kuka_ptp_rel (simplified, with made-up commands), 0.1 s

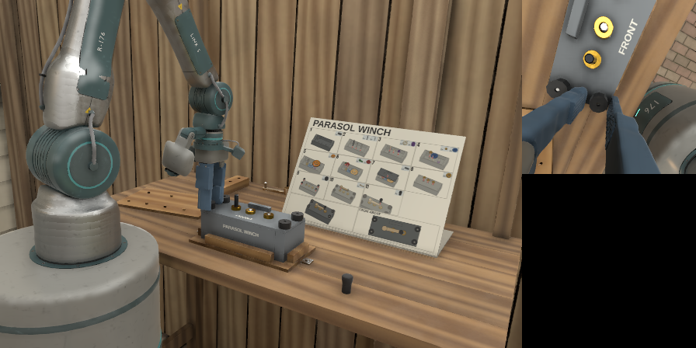R joints -2 9 140 -2 34 -105, 341 5 96, -8 -2 -100, -94 -32 8, 36. Torso joints 169. Base. Camera -322 -802 465, 70 66 -27, 70 -72 4

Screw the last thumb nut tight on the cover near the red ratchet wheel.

PTP_REL {A1 0.31, A2 0.02, A3 0.00, A4 -0.91, A5 -0.52, A6 -11.85}
